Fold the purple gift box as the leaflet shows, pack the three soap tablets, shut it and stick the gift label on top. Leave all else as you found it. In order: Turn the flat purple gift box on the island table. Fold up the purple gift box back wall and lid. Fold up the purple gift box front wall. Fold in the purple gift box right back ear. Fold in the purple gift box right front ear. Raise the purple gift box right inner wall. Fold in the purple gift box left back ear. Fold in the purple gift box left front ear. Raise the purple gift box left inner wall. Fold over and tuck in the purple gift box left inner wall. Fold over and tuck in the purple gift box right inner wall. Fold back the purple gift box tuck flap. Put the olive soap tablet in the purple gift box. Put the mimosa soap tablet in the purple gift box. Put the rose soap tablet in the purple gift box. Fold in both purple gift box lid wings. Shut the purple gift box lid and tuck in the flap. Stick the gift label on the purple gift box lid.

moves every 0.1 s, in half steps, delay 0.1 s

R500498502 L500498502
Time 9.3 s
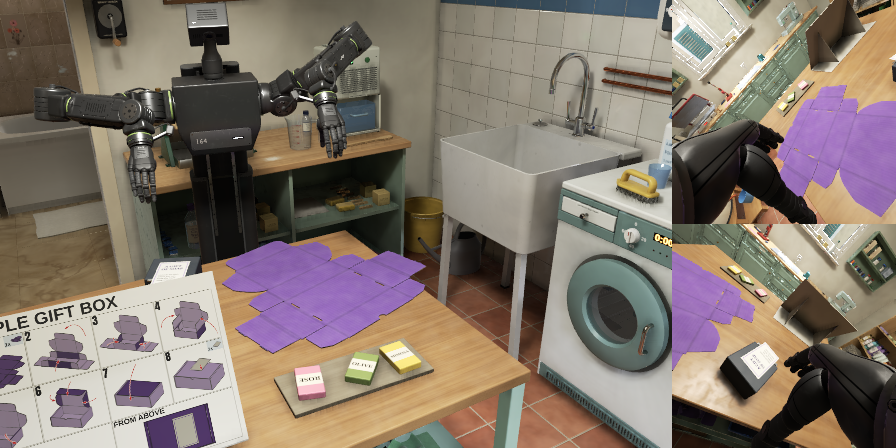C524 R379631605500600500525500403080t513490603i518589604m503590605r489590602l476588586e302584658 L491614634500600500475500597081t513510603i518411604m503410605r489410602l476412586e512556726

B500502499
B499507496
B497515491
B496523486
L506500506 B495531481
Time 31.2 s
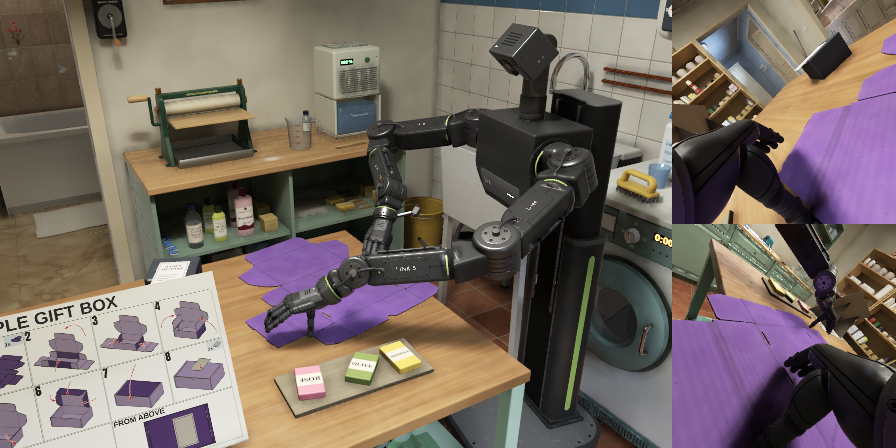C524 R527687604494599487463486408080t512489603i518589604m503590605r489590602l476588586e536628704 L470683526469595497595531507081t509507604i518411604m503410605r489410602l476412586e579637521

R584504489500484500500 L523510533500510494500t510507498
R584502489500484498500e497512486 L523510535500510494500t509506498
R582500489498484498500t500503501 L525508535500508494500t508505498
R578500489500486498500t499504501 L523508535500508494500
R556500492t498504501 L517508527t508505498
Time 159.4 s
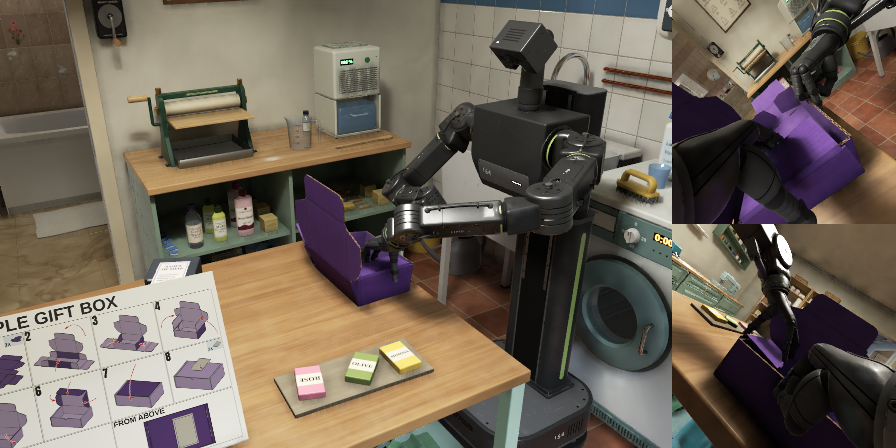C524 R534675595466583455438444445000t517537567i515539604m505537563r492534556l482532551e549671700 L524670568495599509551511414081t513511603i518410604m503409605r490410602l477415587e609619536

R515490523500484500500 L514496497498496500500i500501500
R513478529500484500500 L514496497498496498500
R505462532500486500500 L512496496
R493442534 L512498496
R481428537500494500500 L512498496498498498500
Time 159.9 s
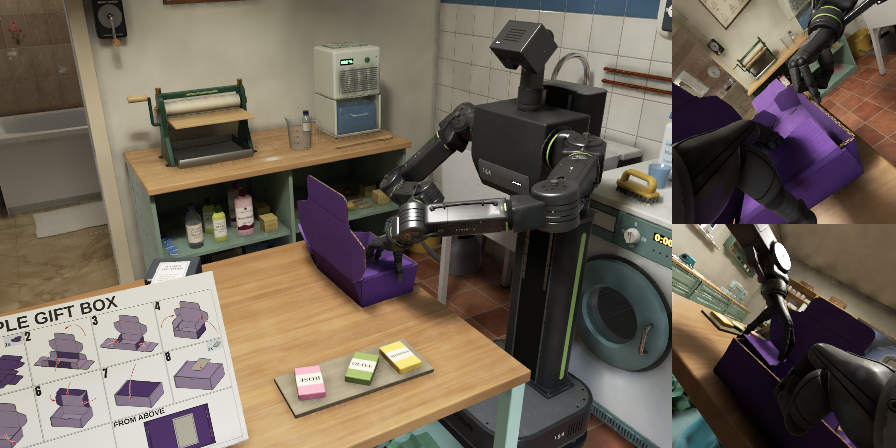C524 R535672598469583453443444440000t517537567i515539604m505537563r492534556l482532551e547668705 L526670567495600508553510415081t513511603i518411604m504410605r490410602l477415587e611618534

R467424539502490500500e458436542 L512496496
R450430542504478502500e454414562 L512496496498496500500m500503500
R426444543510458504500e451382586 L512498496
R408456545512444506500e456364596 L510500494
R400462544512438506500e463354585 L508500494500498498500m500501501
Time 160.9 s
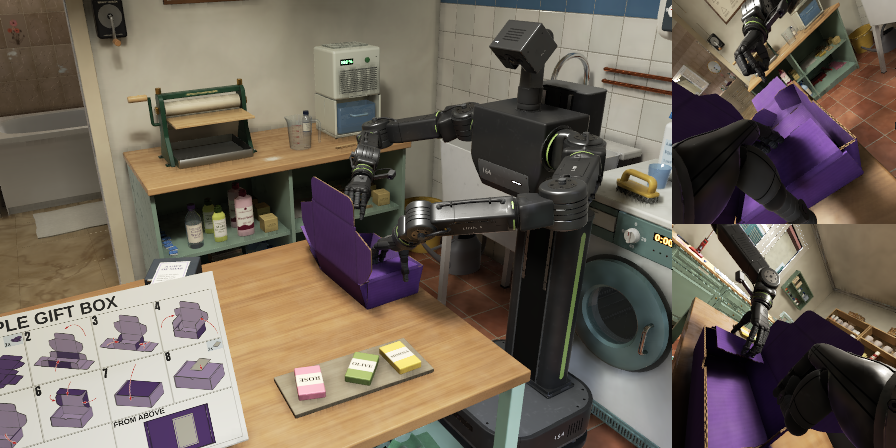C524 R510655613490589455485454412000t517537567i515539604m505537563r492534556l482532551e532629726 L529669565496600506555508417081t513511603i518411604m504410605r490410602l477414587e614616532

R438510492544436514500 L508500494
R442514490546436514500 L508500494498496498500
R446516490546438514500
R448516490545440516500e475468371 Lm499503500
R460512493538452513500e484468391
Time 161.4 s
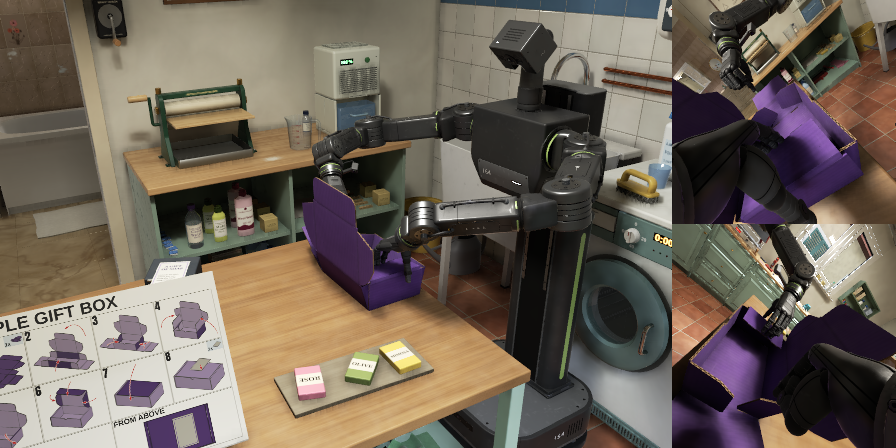C524 R497658612496598480526481405000t517537567i515539604m505537563r492534556l482532551e525625708 L530669564496600506557507418081t513511603i518411604m504410605r490410602l477414587e616616531

R474506495526468509500e491472422
R488504500514482507500
hold
R500500502
Lm501501500
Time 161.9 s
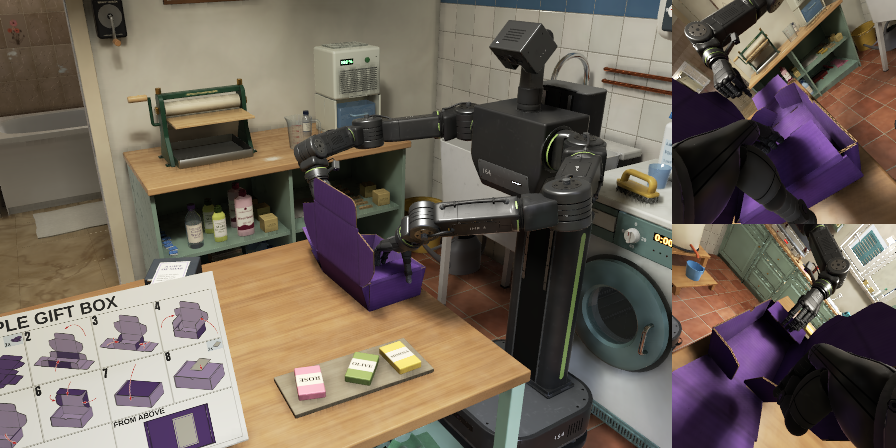C524 R491659612493600495548499412000t517537567i515539604m505537563r492534556l482532551e523620694 L530669563496600506557507418081t513511603i518411604m503411605r490410602l477414587e616616531

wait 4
L504498502m500501501
R504498502 L506498500
hold
hold
Lm501501500
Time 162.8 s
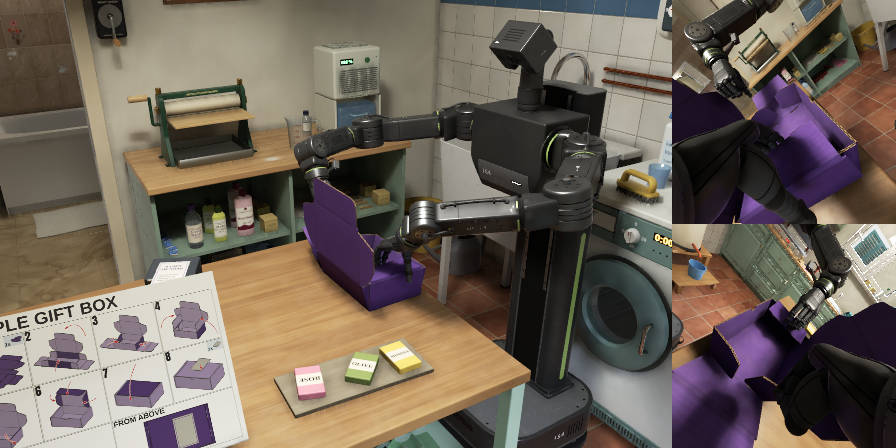C524 R491659612492600495548500412000t517537567i515539604m505537563r492534556l482532551e523620694 L531669563496600506557507418081t513511603i518411604m503410605r490410602l477414587e616616531

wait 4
Rt500500506i499509502m500500503
Rt499494523i498524504m500502517r500499511l500499504
Rt497475536i500535503m499520535r499506531l500501522
Rt496455529i502540499m498546537r498537545l497521538
Rt497460513i504528497m499545523r498552534l494550531
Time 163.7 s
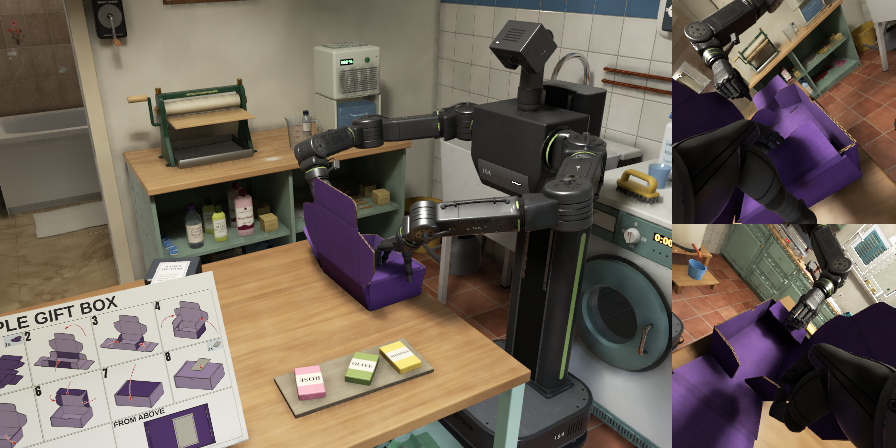C524 R491659612492600495548500412035t515515603i514571608m503555598r491541589l481534574e523620694 L531669563496600506557507418081t513511603i518411604m503410605r490410602l477414587e616616531

Rt498475501i504519496m500530508r499544514l495548515
Rt499490498m500515500r500526500l498532498
Ri501506498l500514494
Rr500506499
hold
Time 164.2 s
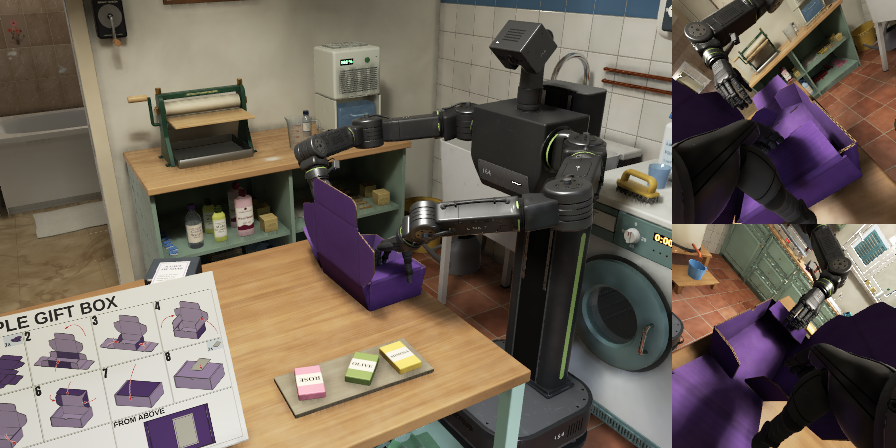C524 R491659612492600495548500412080t513490603i518589604m503589605r490589603l476583588e523620694 L531669563496600506557507418081t513511603i518411604m503410605r490410602l477414587e616616531

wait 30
R504500498t500502501i500498501m500499500r500499500l500501500
R508506492t500509501i500491501m500495500r500495500l500495503
R515514485i500492501l500496502
R521522479t500504501i500494500m500495500r500496500
R523524477i500495500m500495500r500496500l500498501
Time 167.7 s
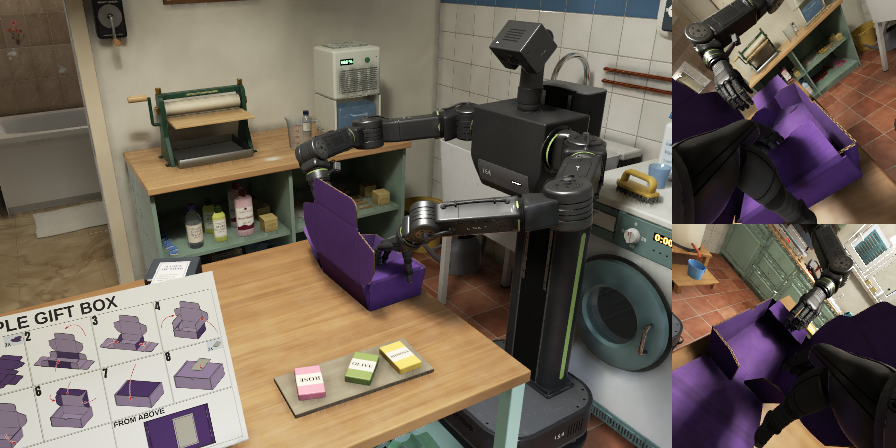C524 R492661610492600495548500412073t513497604i518581605m503584605r490585602l477581589e523621693 L531669563496600506557507418081t513511603i518411604m503410605r490410602l477414587e616616531

R523528477500498500500t500499500i500495500m500495500r500496500l500497501 Lm501502500
R521528479i500495500m500495500r500496500l500497501
R515532483502498498500t500501499i500495500m500495500r500496500l500497501
R509534486t500503500i500495500m500495500r500496500l500493501
R504532492t500505500i500495500m500495500r500496500l500492501
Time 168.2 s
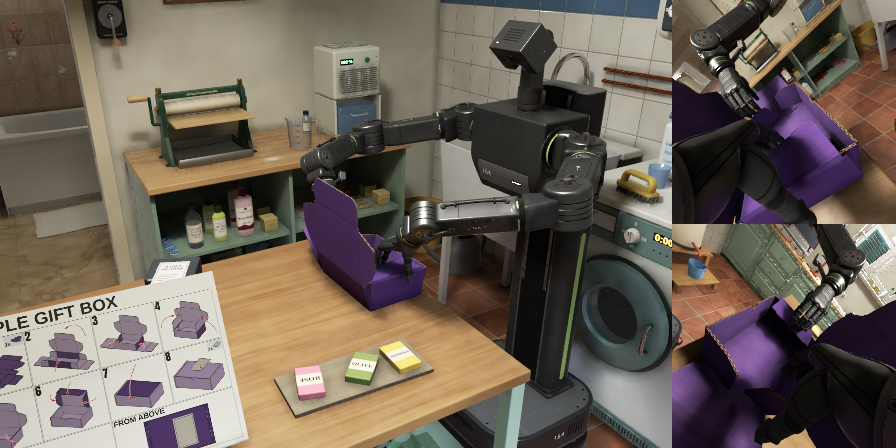C524 R495667606493600496549500413065t513497605i518573605m503577605r490579602l477577591e523623691 L531669563496600506557507418081t513511603i518411604m504411605r490410602l477414587e616616531

R502528496500500498500t500505500i500495500m500495500r500495500l500493501
R500524498t500504500i500495500m500495500r500495500l500494500 Lm500501500
R500524498t500504500i500495500m500495500r500495500l500495500
R500522498502500498500t500504500i500495500m500495500r500495500l500496500
R498522498t500504500i500495500m500495500r500495500l500495500 Lm500500501
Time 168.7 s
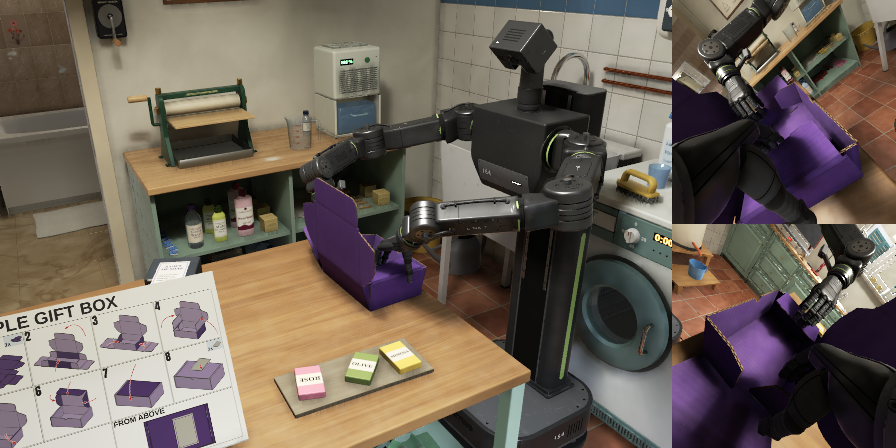C524 R495672605494600496549500413051t513504605i518566605m503569605r490572602l477565592e524626688 L531669563496600506557507418081t513511603i518411604m504411605r490410602l477414587e616616531

R500522498t500504500i500495500m500495500r500495500l500495500
R500522500500500498500t500505500i500495500m500495500r500495500l500495500
R500516500t500505500i500495500m500495500r500495500l500495500
Rt500505500i500495500m500495500r500495500l500495500
Rt500505500i500495500m500495500r500495500l500495500 Lm499501500
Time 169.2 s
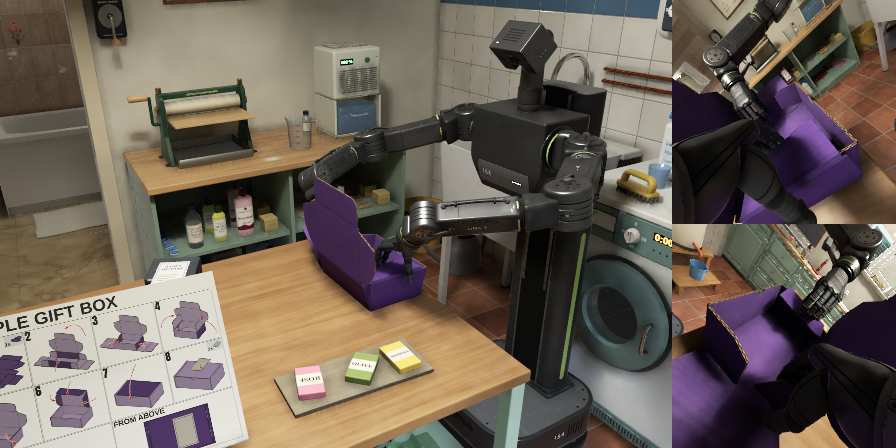C524 R495677605496600497549500413036t513511605i518558605m503562605r490564602l477558592e524628686 L531669563496600506557507418081t513511603i518411604m504410606r490410602l477414587e616616531

Rt500505500i500495500m500495500r500495500l500495500
R502498500t500506500i500495500m500495500r500495500l500495500
Rt500506500i500495500m500495500r500495500l500494500
R504498500t500506500i500495500m500495500r500495500l500494500
Rt500506500i500495500m500495500r500495500l501494500
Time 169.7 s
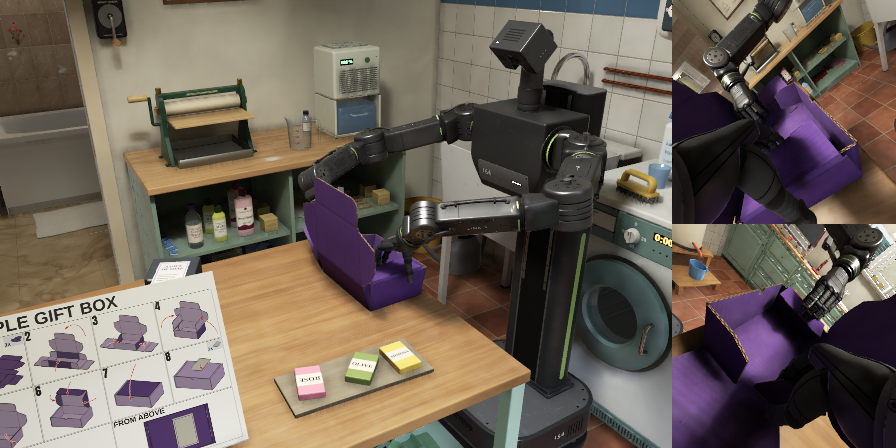C524 R495677604496600497549500413021t513519605i518550605m503554605r490557602l476550592e524629686 L531669563496600506557507418081t513511603i518411604m503411605r490410602l477414587e616616531

Rt500506500i500494500m500495500r500495500l501495500
Rt500506500i500494500m500495500r500495500
R502498500t500506500m500495500r500495500
Rm500495500r500495500
Rt499500500m500495500r500494500 Lm501500500
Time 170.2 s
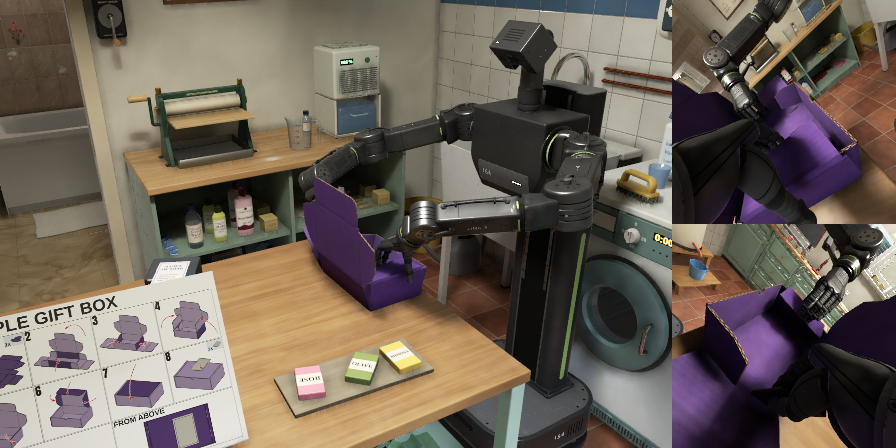C524 R495677604496600497549500413005t513526605i518543606m503546605r490549602l477545592e524629686 L531669563496600506557507418081t513511603i518411604m503411605r490410602l477414587e616616531

R502500500t501516494i499491496m500497498r500490500l500498499
Rt503531485i498483492m501494496l500497499
R504500500500500502500t506540475i498479488m501492494r501493496
R506502502498502506500t506537477r502491495l501497499
R510506506494502512500t505537477i497476486m500491495e499498528
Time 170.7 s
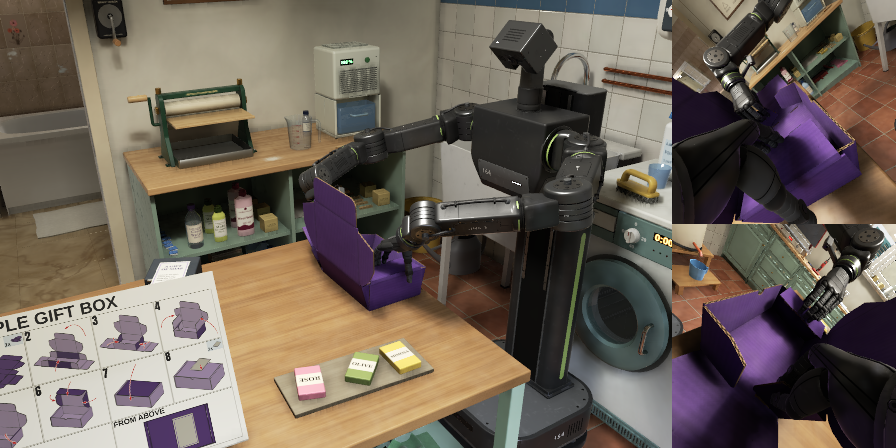C524 R495677604495600497549500413000t513532603i518541605m505542604r490542603l477543592e524629686 L531669563496600506557507418081t513511603i518411604m504408605r490410602l477414587e616616531

R512510508491502518500t505536477i497475485r501493496 Lm500503500
R514512509489500520500
R516514509487500522500
R516514507487500520500 Lm500502501
R512514506491500514500
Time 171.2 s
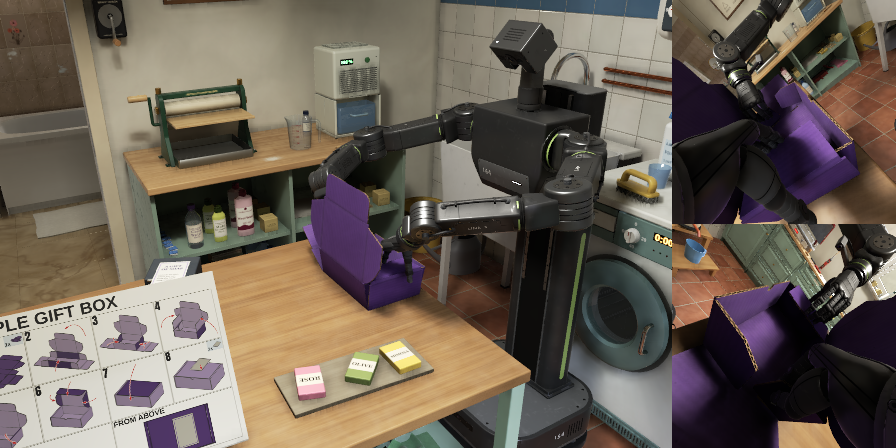C524 R497679605483598491549500413000t514532604i518541605m507541604r490541602l477541591e524629693 L531669563496600506557507418081t513511603i518411604m503410605r490410602l477414587e616616531

R508512504
R504512502 L502500502
R502512502r501496498
hold
hold
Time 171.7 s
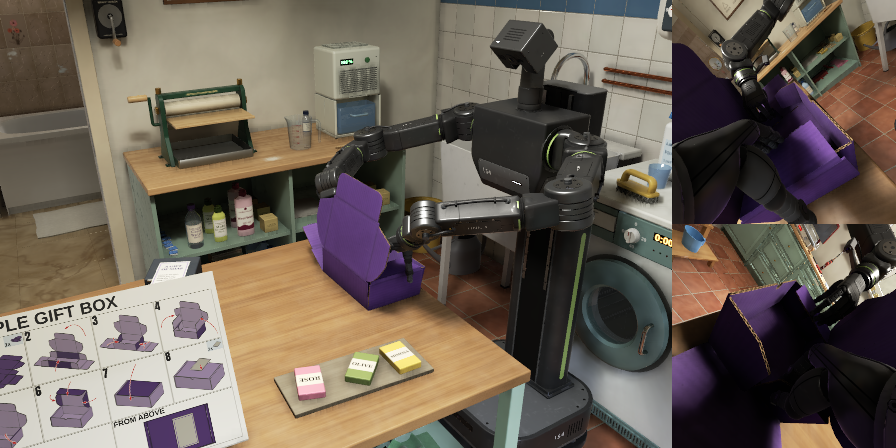C524 R498680605479597488549500413000t514532604i518541605m507541603r490540601l478541591e524630696 L531669563496600506557507418081t513511603i518411604m503410605r490410602l477414587e616616531

hold
hold
hold
hold
hold
Lm501502500
hold
hold
hold
hold
Ri496474484
hold
hold
hold
Lm501501501
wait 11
Lm500501499
hold
hold
hold
L506498504492488510500
L512498510481478517500m500501501
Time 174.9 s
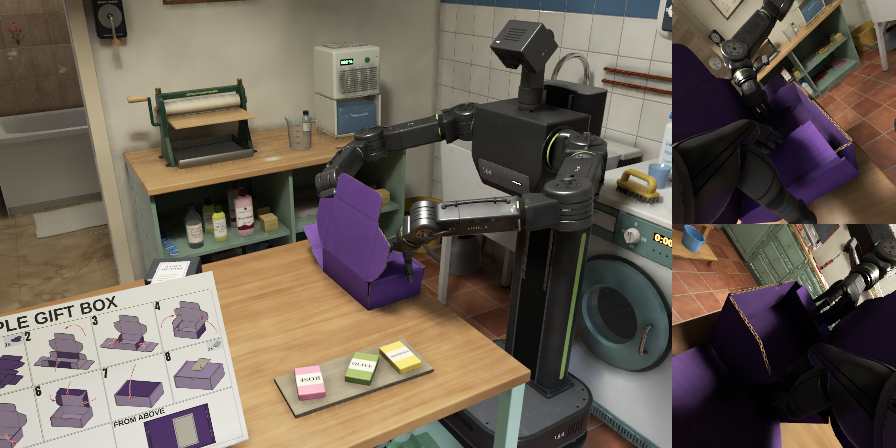C524 R498680605479597488549500413000t514532604i518541605m507541603r490541601l478541591e524630696 L531669563496600506557507418081t513511603i518411604m503410604r490410602l477414587e617616531

L517498515473468525500
L519496519473464527500
L517496521479458521500m500503501
L517496523486452511500
L515496525492448502500
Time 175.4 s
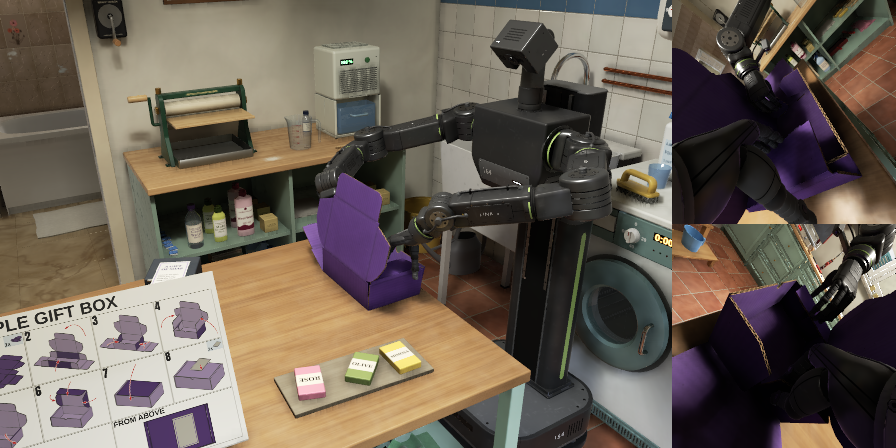C524 R498680605479597488549500413000t514532604i518541605m507541603r490541601l478541591e524630696 L533669565483598487574504433081t513511603i518411604m504411605r490410602l477414587e624607528

L515496525494446498500
L511496524494444498500e480488509
Rt505537477i496473483m498491496 L509496524494444498500e474494511
L507496524496442500500e463498517
R500510502m499494497 L505498524498442500500
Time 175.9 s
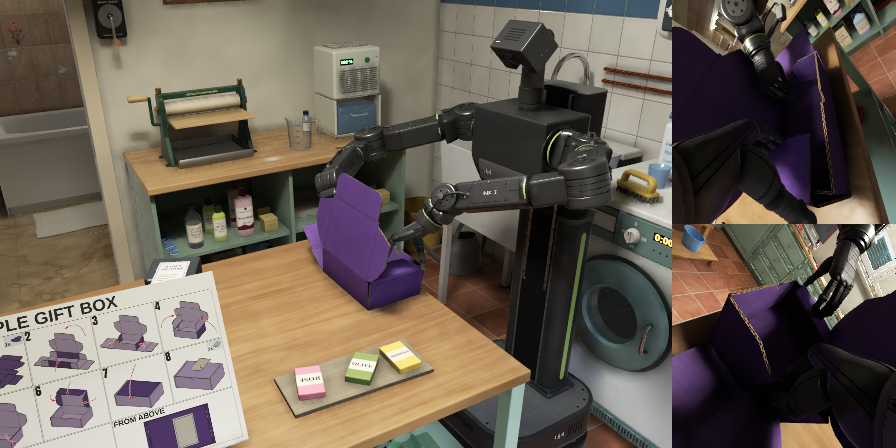C524 R498680605479597488549500413000t514532604i518541605m505541603r490541601l478541591e524630696 L536668569489597478592501460081t513511603i518411604m504411606r490410602l477413587e622604529

Rt506537476m501501501 L503500524498442500500
L503500524500444500500m500500499
Rm500497499 L501500524502444502500
Rt505536477i496473482m500495497 L501500524502446504500e451506528
L501504520500454512500e459496524
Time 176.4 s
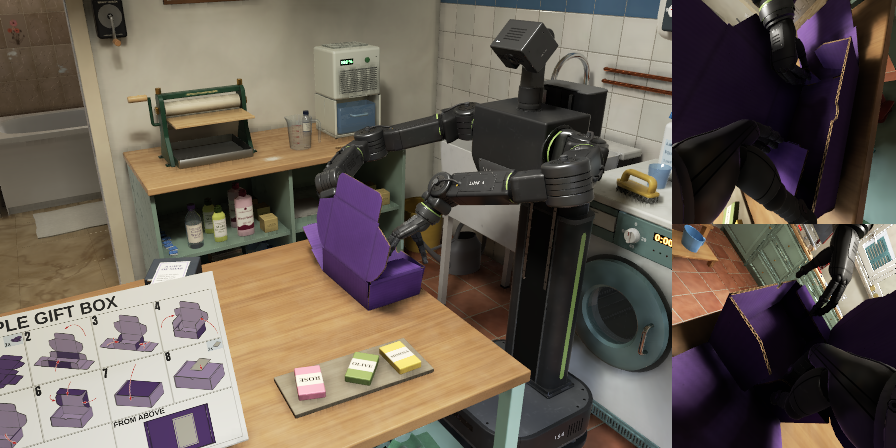C524 R498680605479597488549500413000t514532603i518541605m503542605r490541601l478541591e525630696 L537668574499597475600501498081t513511603i518411604m504411605r490410602l477413587e614605533

Rm501497498 L501510516497464520500m500499500e467492521
L502516510495480532500e484502509
L504518504493492538500
L504516502493500532500
Rm500495498 L504510500495502522500
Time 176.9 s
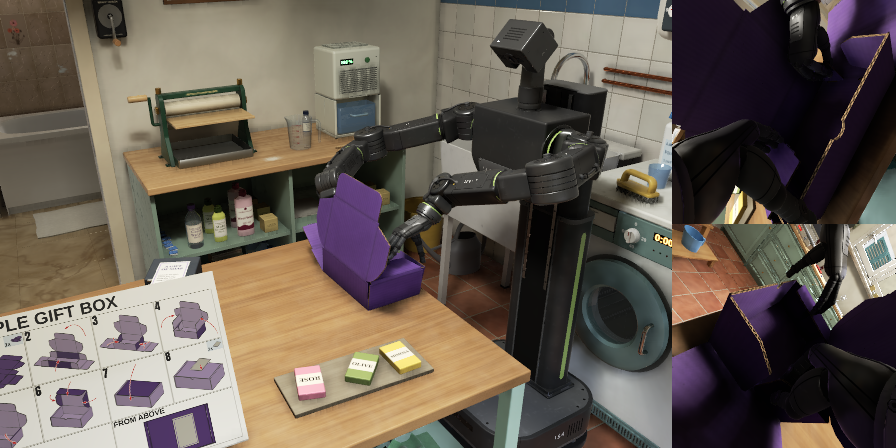C524 R498680605479597488549500413000t514532604i518541605m504542604r490541601l478541591e525630696 L537670576490596473597516521081t513511603i518411604m504410605r490410602l477413587e608605536

hold
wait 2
Li500501500
Li500503500
Li500504501
Li500506502
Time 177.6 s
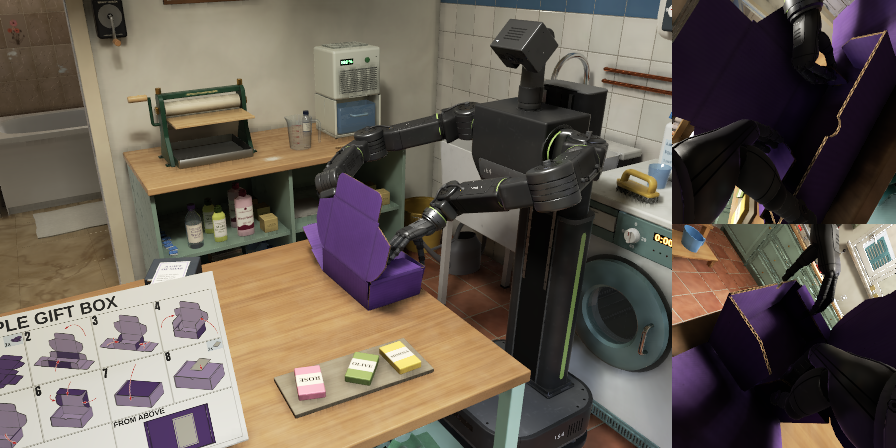C524 R498680605479597488549500413000t514532604i518541605m503542605r490541601l478541591e525630696 L537671576481594471595525520081t513511603i518412604m504410605r490410602l477413587e609608536

Rt504536478i496472482m500497498r500497498l501499500 Li499508503
L498502500
Li500507502
Li500507501
hold
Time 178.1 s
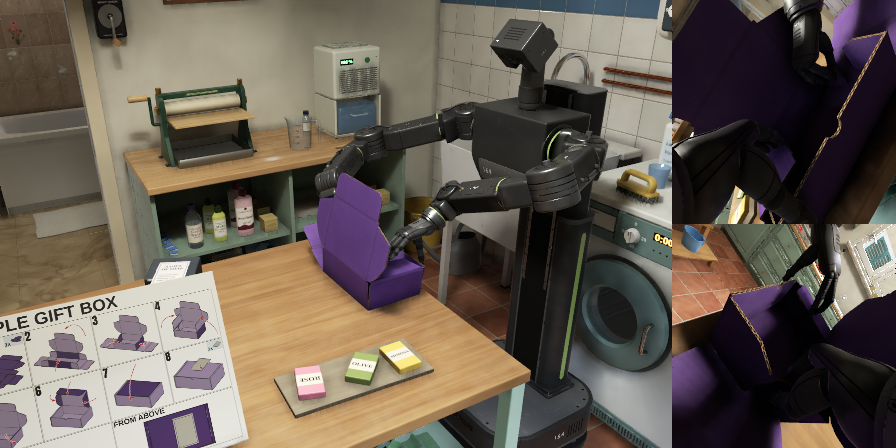C524 R498680605479597488549500413000t514532603i518541605m503542604r489541601l478541591e525630696 L537671576481594471595526519081t513511603i517416606m504410605r490410602l477413587e609608536

hold
hold
Li500506501
Li500507502
Li500508502
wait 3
Li500506501
Lt500496501m500502500r500501500l500501501
Rt503535479i496471481r501497499l500498499 L500502498t500489501i500505500m500508500r500507500l500506503
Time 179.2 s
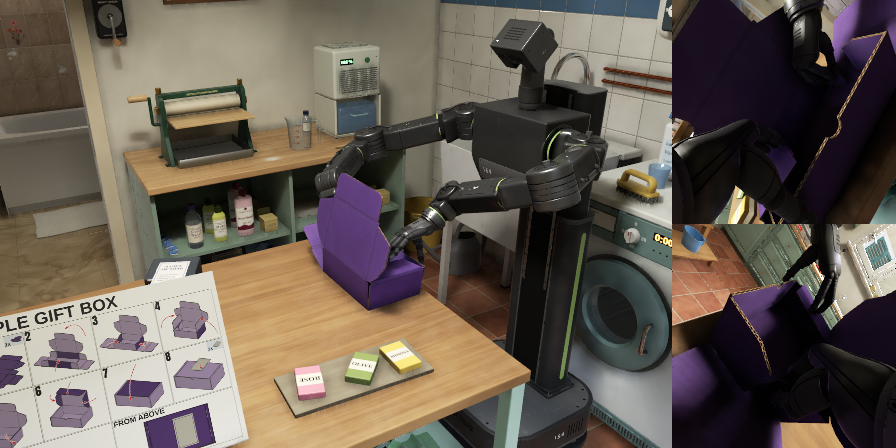C524 R498680605479597488549500413000t514532603i518541605m503542604r489541601l478541591e525630696 L537671576480594471595526519081t513511603i517418606m504410605r490410602l477413587e609608536

L498502498498500500500t500490501i500503499m500513500r500512500l500508504
L496500498t500492501m500506501r500511500l500507503
L494500498t500498501i500505500m500506501r500504500l500502501
L492500498500500502500t500486501i500506501m500504500r500504500l500503501
Rr500498500 L490500498t501468498i500514501m500508500
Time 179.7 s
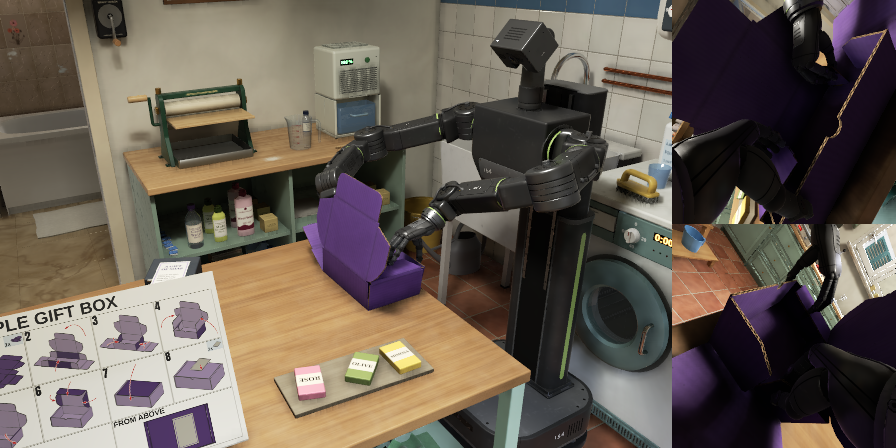C524 R498680605479597488549500413000t513532604i518541605m503542604r490541601l477540591e525630696 L536671576480593470595526519069t513503604i517421605m504421605r490422602l477421590e608608536

L490500500500502502500t503453491i500522500m500512499
L490498500500502502500t503462490m500509499
Rm501497499r501497499 Lt502478492i500518496m500512499r500502500l500502501
Rl500501501 L496496502500500504500t498524505i500495500m500504501r500510500l500507501
L496498504510500500500t498539505i500485500m500496501r500504500l500502500
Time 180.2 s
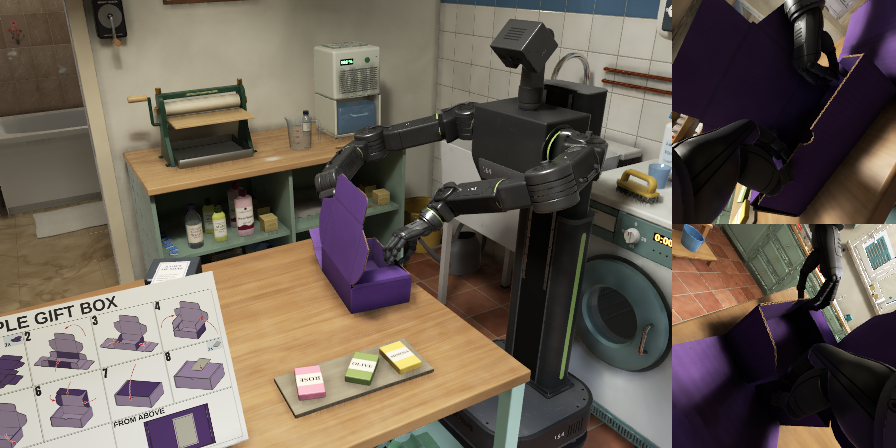C524 R498680605479597488549500413000t513532604i518541605m503542604r490540602l478539590e525630696 L535671576479593470594527519009t514461599i517445605m504434604r490425602l477424591e608608536

L498500504516498499500t499543502i500478501m500486501r500496500l500496499
L498500502t500519500m499485500l500495499
Rm500497498r500499499l500499500 Lt500503500m499488499
Lm500494499l500499500
Lt500497500m500501500
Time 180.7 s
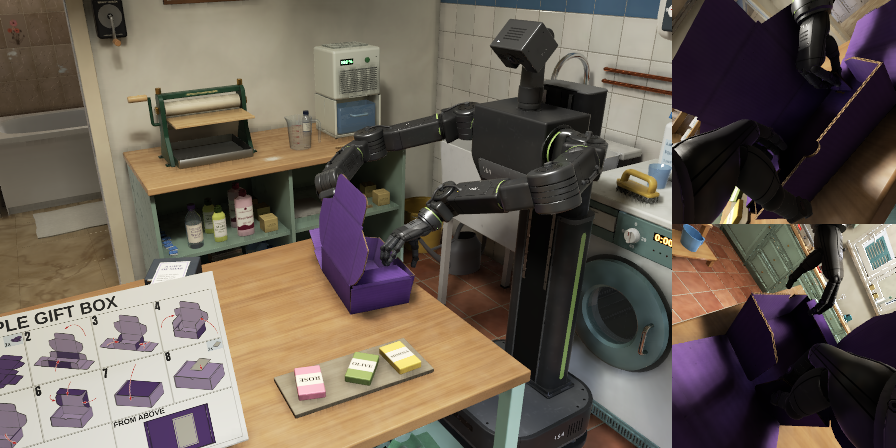C524 R498680605479597488548500413000t513532604i518541605m503541604r490540602l478540592e525630696 L534671576479595477594526521065t513501604i517424605m503421605r490424603l477424591e609609535

R502500500500500500500 Lm500504500
hold
Lm500503500
hold
hold
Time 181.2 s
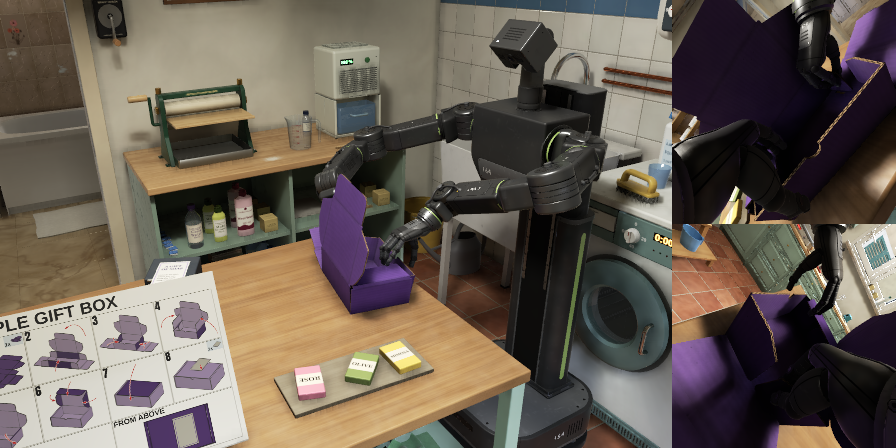C524 R498680605479597488548500412000t513532604i518541605m503542604r490540602l478540592e525630696 L534671576479595477594526521061t513498604i517424605m503423605r490424602l476423591e609609535

R500508500 L502500500506500498500
R500512500502498500500 L502502500514498497500m500502501
R500514500t503536478i496470480l500499499 L500504500518498493500
L498508502516498491500
L494510502514498489500r500500499
L494510502513498486500
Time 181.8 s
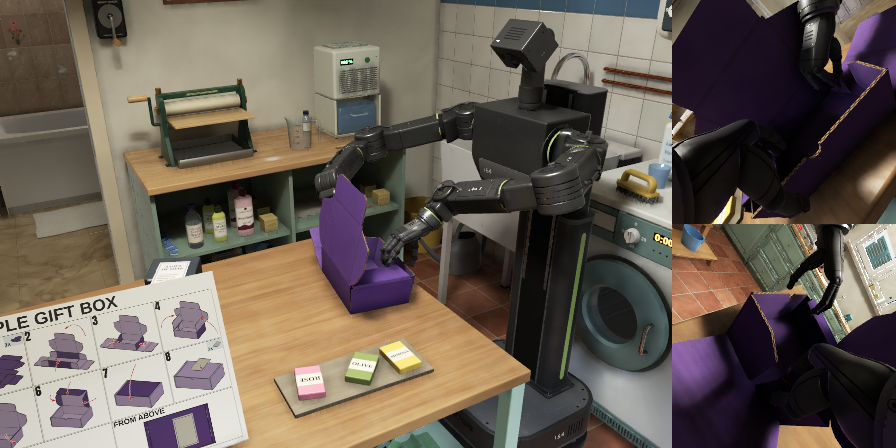C524 R498680605478597488549500413000t513532604i518541605m503541604r490540601l478539591e525630696 L534671577482597484595521524061t513498604i517424605m503425606r490423602l476423591e611609534

L494514502511498484500m500499499
L494516502511500484500
L496518500511500484500r500500501
L496520500511498484500r499500502
L498518498509498486500r499500502
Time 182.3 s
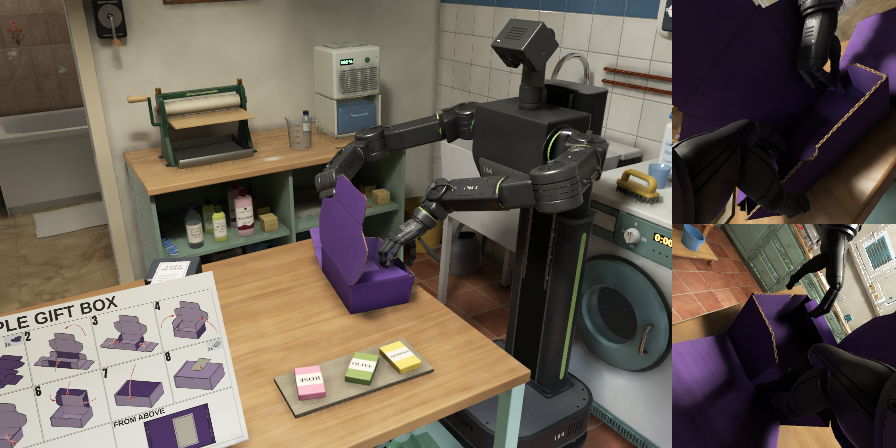C524 R498680605478597488549500413000t513532604i518541605m503542604r490540601l477539591e525630695 L533672578491599490596511525061t513498604i517424605m503424605r490424600l476423591e609608535

hold
Lr499500503
hold
hold
L500520496r498499503
R500512500t503535478r500499500l502500500 L500516494t500505500i500495500m500495500r498495502l500496498
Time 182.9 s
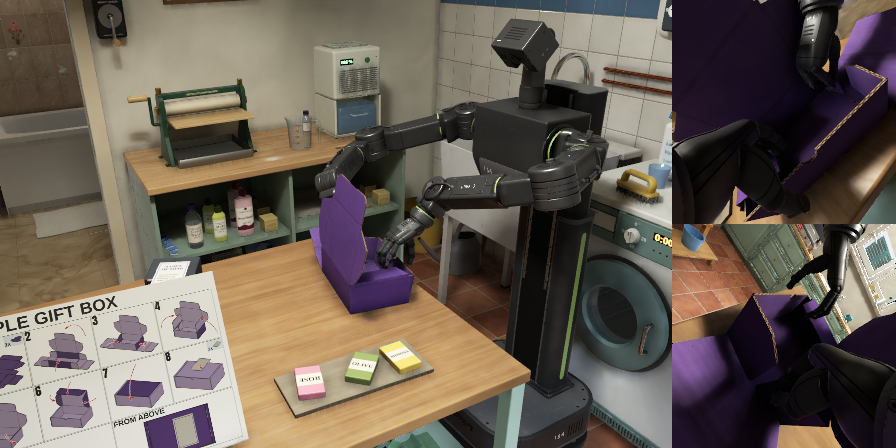C524 R498680605478597488549500413000t513532603i518541605m503542604r490540601l477539591e525630695 L533672578493599491596509526061t513498604i517424605m503424605r490425601l476423591e609608536

R500510500 L500510494t500507500i500493500m500493500r498492502l500494497
R500506500 L504508498506496494500r498490502
R500504500 L510508506506488494500r497488501e494496504
L515508517504482494500r497485500e484494511
R500504500t503535479l499500500 L517508523504478494500r497486498e475486519
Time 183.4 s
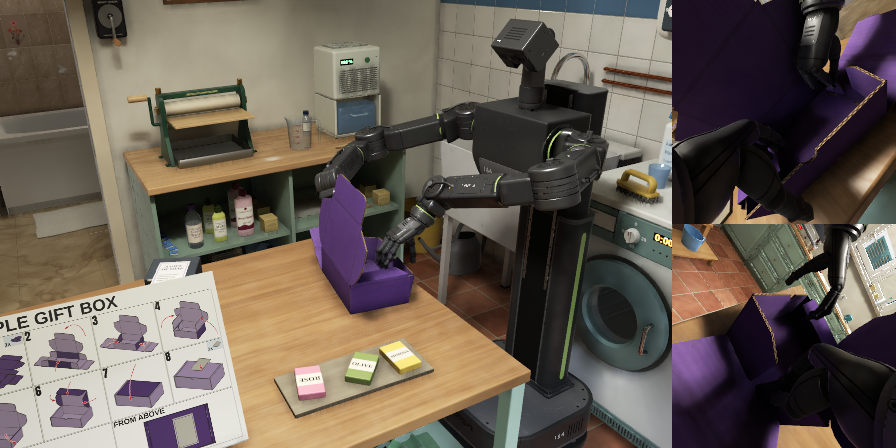C524 R498680605478597488549500413000t513532603i518541605m503542604r490541602l479540591e525630695 L533671579494600492596508528074t512504604i517417605m503417605r490422604l477420590e609607536

R500504500500500500500 L519508529502476496500r497490498e473486519
R502504500500502500500 L519504531502476496500r498494498e467484527
L519490527502480498500r500499500e473472525
R502504500 L513468519r501503501e485452519
R500502500502500498500 L508450508r501505501e497434516
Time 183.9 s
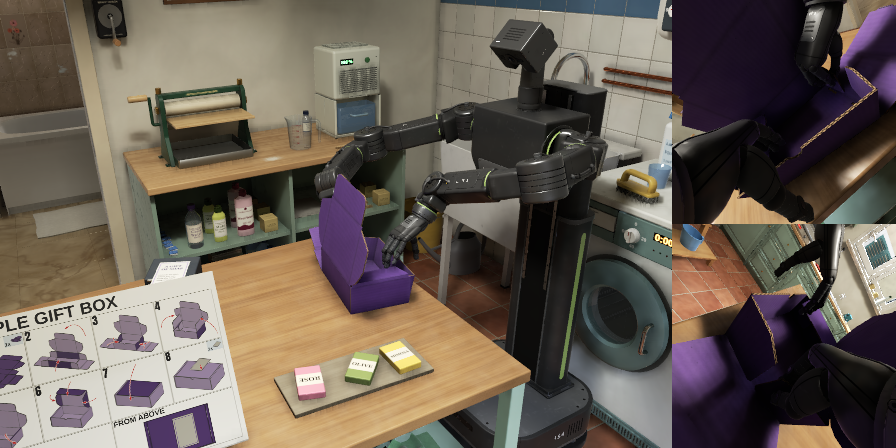C524 R498680605478597488548500412000t513532604i518541605m503542604r490541602l478540591e525630696 L537672584497600493591506542075t512505604i517417605m503417605r487405601l477419589e604604540

R498500498 L504436504r501506501e505430514
R496498496502500496500 L502432500r502506501e512436510
R496496496502500496500 L502428498r502507500
R494494496502500494500 L504430492500504500500
R494494496504500494500 L507434484500510502500
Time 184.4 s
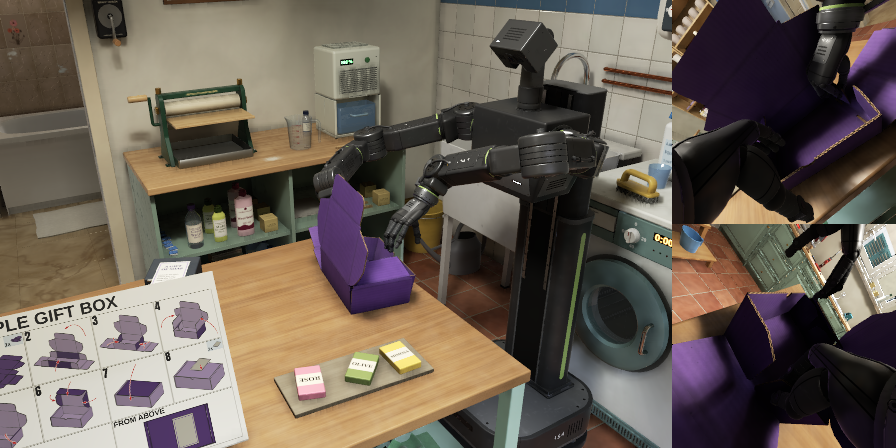C524 R497680605480597489548500412000t513532604i518541605m503542604r490541602l478540591e524630695 L537661585497600493590505544075t512505604i517417605m503417605r489414602l477419589e605592542

R494492496504498494500 L513448466502522506500
R494492496t502534480m501497499r500498499l501499499 L520464445502536510500
R496490494502500496500 L527480423503550514500
R496490494502500496500 L534490405505562516500e645534427
R496490496502500494500 L538496391505570516500e654538438
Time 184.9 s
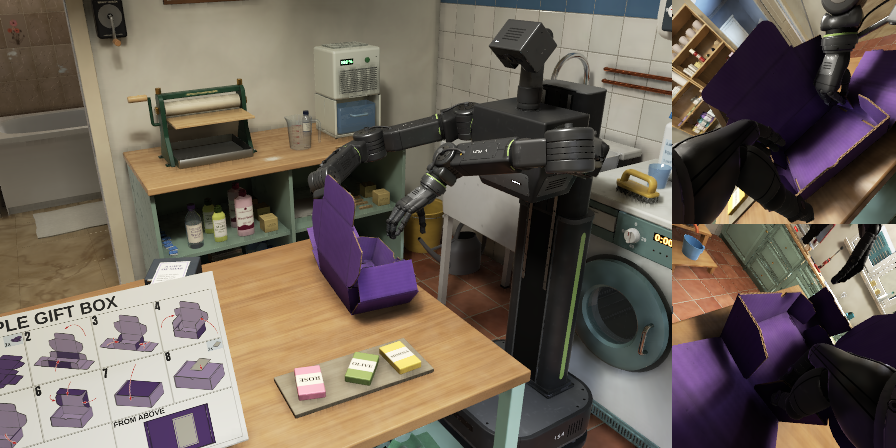C524 R496679604484598491548500412000t513532604i518541605m504542605r490541602l478540591e524629692 L539651578492600495595509529075t513505604i517417605m503417605r490416602l477419589e618590535

R496492496504500494500m500496497r501497499 L540498385505574518500e650536454
R496492498 L538498387505574520500e629536469
R496494498 L532498391505568520500e603552478
L528496395505564520500e577572483
R498496500500500500500 L528498395505562520500e552582488
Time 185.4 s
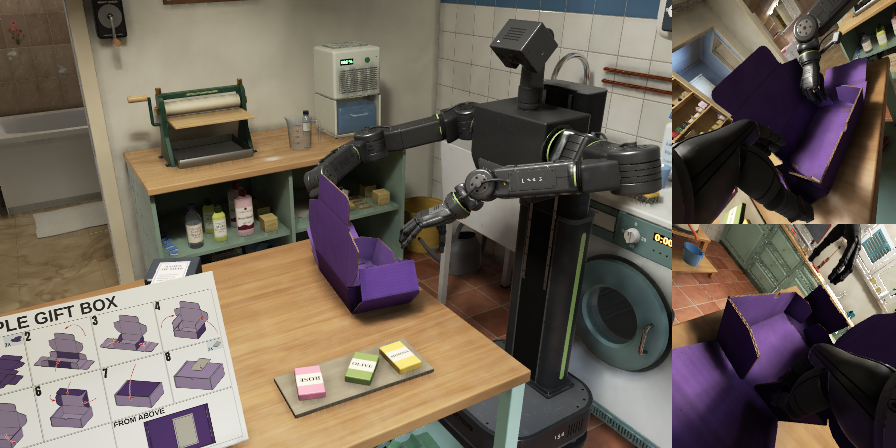C524 R495677603487599493548500412000t513532604i518541605m503542604r490541603l478540591e524628689 L546651557482598505596519481075t513505604i517417605m503417605r490416602l477419589e646597525

L528496403505562520500e532576491
Rm500497499 L523496429505548518500
R502498502500500500500 L516494459504532512500
hold
hold
